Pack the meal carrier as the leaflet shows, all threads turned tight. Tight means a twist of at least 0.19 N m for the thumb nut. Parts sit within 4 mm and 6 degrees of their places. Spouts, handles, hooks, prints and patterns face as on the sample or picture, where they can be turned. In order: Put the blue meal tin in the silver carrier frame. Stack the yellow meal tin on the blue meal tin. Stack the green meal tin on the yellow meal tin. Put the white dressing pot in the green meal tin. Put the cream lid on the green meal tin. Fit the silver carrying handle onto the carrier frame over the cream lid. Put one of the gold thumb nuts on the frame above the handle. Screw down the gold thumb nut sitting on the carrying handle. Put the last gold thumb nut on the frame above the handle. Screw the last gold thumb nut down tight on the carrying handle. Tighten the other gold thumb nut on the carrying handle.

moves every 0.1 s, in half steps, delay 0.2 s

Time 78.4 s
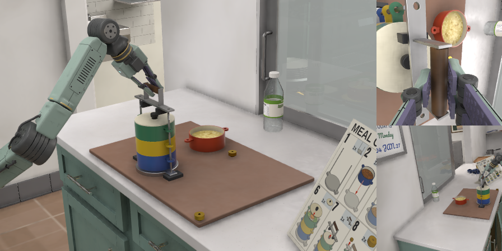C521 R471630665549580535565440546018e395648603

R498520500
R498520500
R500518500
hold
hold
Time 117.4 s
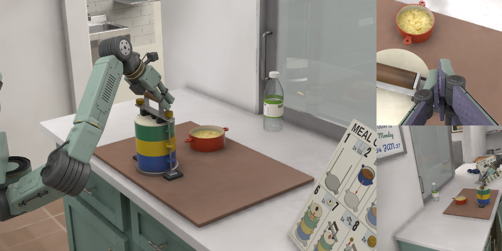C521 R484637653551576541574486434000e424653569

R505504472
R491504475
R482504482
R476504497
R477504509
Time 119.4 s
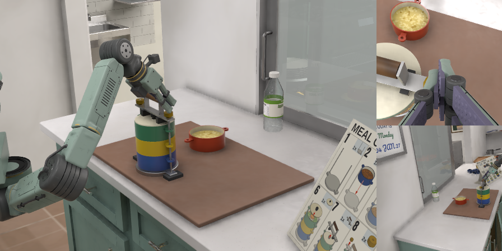C521 R484637647551575541574486434000e422654565

R484504520e505498507
R495504526e513496514
R511504525
R522504519
R526504503
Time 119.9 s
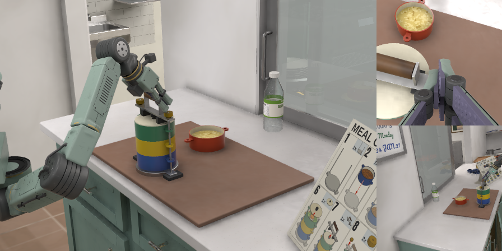C521 R481637651551576541574486434000e423653567

R525504491
R519504478
R505504472
R491504475
R482504484
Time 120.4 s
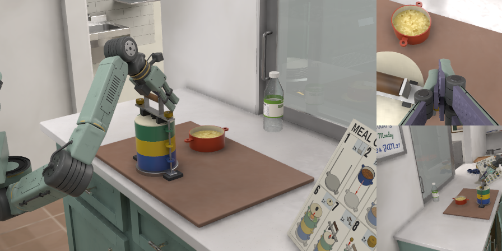C521 R486637650551576541574486435000e424654567

R476504497
R477504509
R484504520
R495504528
R509504527
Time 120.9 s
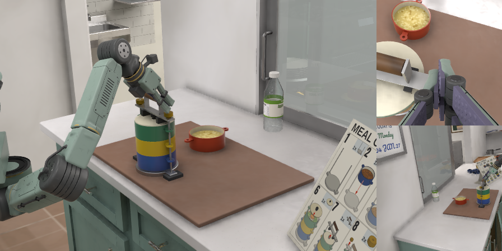C521 R482637648551575541574486434000e422654565

R522504519
R528504503
R525504491
R516504480
R505504474
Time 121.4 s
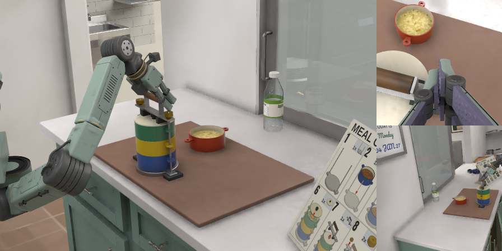C521 R485637652551576541574486434000e424653569

R493504475
R482504482
R476504495
R475504509
R484504520
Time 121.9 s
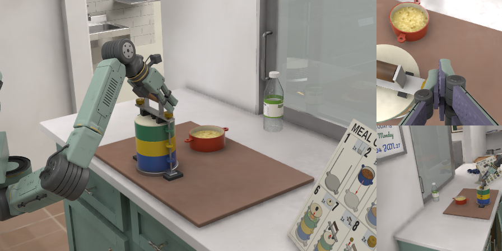C521 R484637647551575542574486434000e422654565

R495504528
R509504525
R522504519
R526504503
R525504491
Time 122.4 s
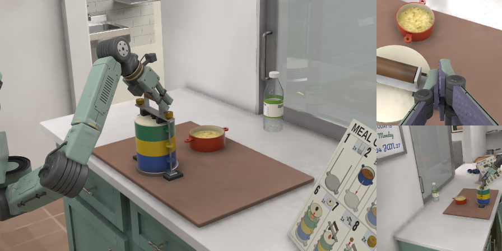C521 R482637652551576541574486434000e423653568

R516504480
R505504474
R491504475
R482504482
R476504495
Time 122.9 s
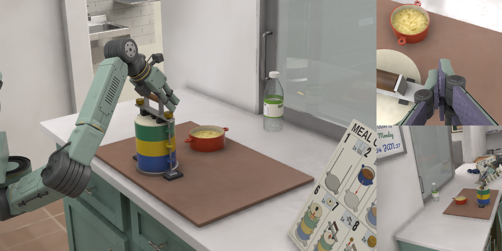C521 R486637649551575542574486434000e423654566

R475504509
R483504522
R495504528
R509504525
R522504519e518500518
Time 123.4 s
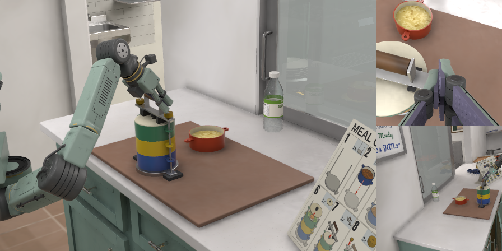C521 R481637650551575541574486434000e422653566

R528504505
R525504491
R517504478
R505504472
R493504477
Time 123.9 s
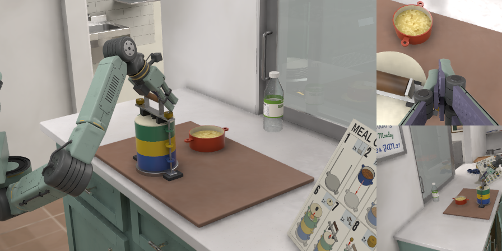C521 R486637652551576541574486435000e424654568

R481504486
R485504492
hold
hold
hold
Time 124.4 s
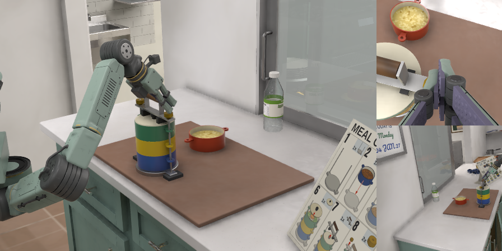C521 R484637647551575541574486434000e423655565

R500496500500494504534
R500490500499484506500
R500488500501466512500
R500492498500446516500
R502498500496434516500
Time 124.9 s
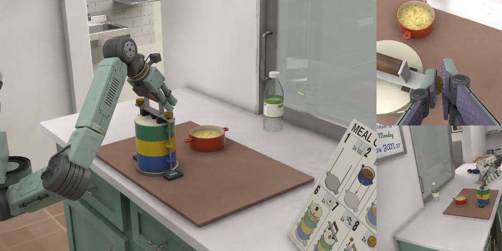C521 R484636647541578548583490445013e426655568

R502500500492432515500
R500500502491434511500
R498502502489438507500e510466555
R498504502492454503500e486450533
R496500500494472499500e478456516
